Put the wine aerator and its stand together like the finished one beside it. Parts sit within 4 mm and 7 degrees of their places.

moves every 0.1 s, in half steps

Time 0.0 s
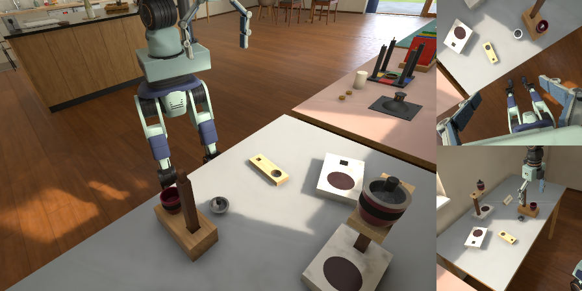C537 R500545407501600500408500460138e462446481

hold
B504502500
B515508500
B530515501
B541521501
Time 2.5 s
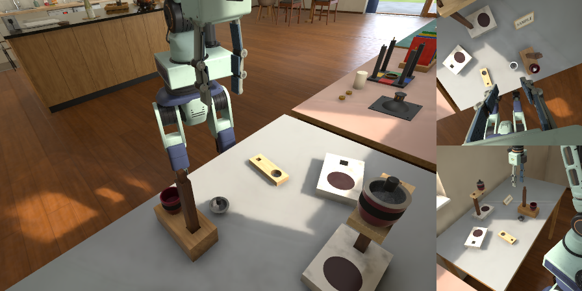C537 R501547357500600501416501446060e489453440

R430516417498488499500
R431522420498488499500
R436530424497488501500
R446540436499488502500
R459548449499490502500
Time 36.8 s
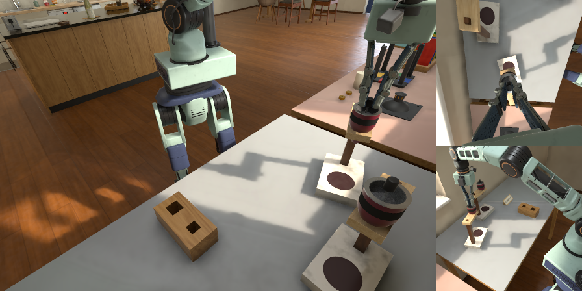C537 R580561364504600507413500549013e530482433

hold
hold
hold
hold
hold
R500488500
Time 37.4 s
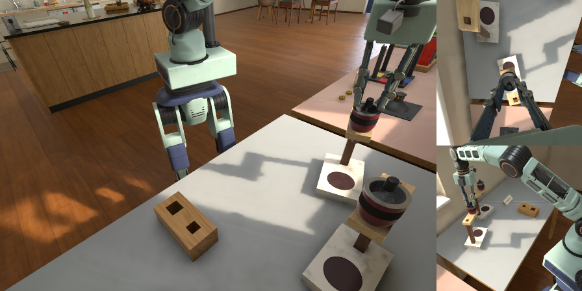C537 R580561364504600507413500549032e530482433

R499468497
R495446496500500500528
R492428499e491488501
R484426509e489476513
R474436525
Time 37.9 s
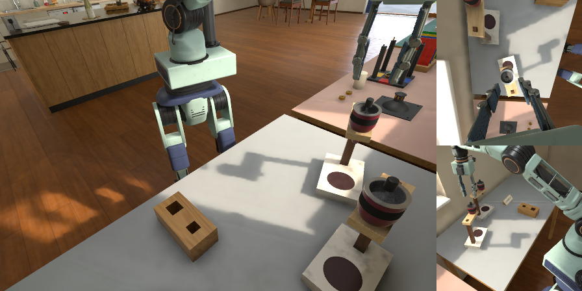C537 R577545365504600507413500549057e528478434

R470458532
R473476527
R484490515
R492498506
hold
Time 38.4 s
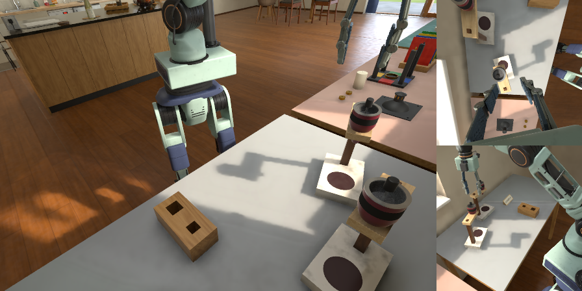C537 R572540370504600507413500549060e524470440

hold
R502500501
hold
hold
hold
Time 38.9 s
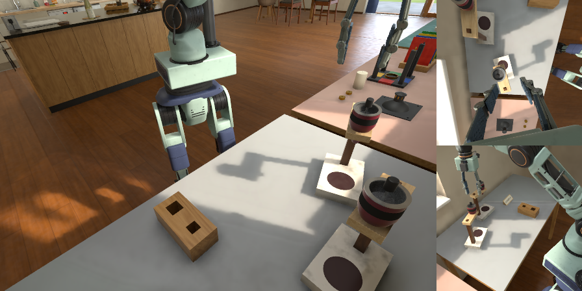C537 R572540370504600507413500549060e524470440

hold
hold
hold
hold
hold
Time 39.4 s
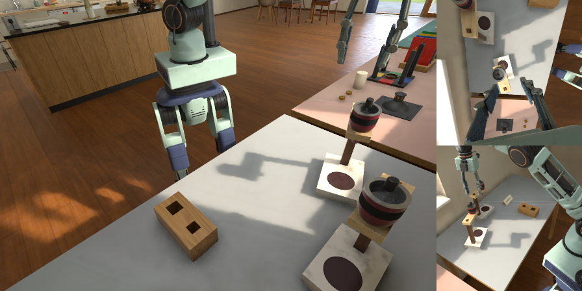C537 R572540370504600507413500549060e524470440

done
